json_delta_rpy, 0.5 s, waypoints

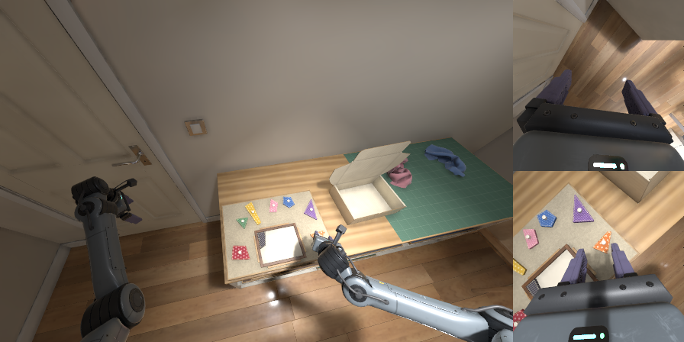R 379 -325 158, 51 -33 -80, -55 -83 0, 46. L 623 440 220, 9 -3 -100, -88 -47 -7, 94. Camera 232 -14 898, 59 -12 -80, -19 -98 0

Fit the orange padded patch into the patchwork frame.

{"right": {"position": {"x": 4.5, "y": -10.4, "z": -70.6}, "rotation": {"roll": -0.1, "pitch": -0.1, "yaw": -2.1}}, "left": {"position": {"x": -0.2, "y": 0.5, "z": 0.1}}}
